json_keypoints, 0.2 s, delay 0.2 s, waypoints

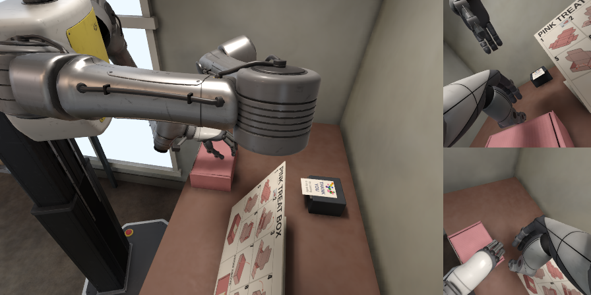R 482 -5 1091, -42 6 -90, 90 12 -41, 30, tips 15 28 134, 25 74 136, 7 74 136, -11 75 132. L 455 27 929, 47 -6 -88, -88 11 -47, 30, tips 15 -27 135, 25 -74 136, 6 -74 136, -11 -74 131. Base. Camera 345 -654 1551, 10 75 -65, 99 -15 -1
{"right": {"points": [532.2, -12.1, 1199.2, 459.2, -7.8, 1100.9, 504.0, -1.9, 1080.4], "thumb": [14.8, 27.9, 133.9], "index": [25.2, 73.7, 135.6], "middle": [6.5, 73.7, 135.6], "ring": [-11.2, 74.6, 131.8]}, "left": {"points": [398.6, 33.8, 1035.1, 432.7, 29.7, 917.5, 476.6, 24.4, 941.1], "thumb": [14.7, -27.5, 134.6], "index": [24.6, -73.6, 135.6], "middle": [6.3, -73.8, 135.9], "ring": [-11.1, -74.0, 131.3]}, "base": [0.0, 0.0, 0.000]}

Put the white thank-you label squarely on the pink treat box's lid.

{"right": {"points": [532.2, -12.1, 1199.1, 459.4, -7.7, 1100.7, 503.7, -1.9, 1080.4], "thumb": [14.4, 28.0, 134.4], "index": [25.2, 74.2, 135.5], "middle": [6.6, 74.1, 135.6], "ring": [-11.1, 74.6, 131.8]}, "left": {"points": [432.4, 8.8, 1005.4, 464.0, 5.3, 887.0, 506.7, -8.1, 909.4], "thumb": [15.2, -27.4, 134.6], "index": [24.6, -73.7, 135.6], "middle": [6.3, -73.9, 135.8]}, "base": [-0.2, 0.1, 0.000]}
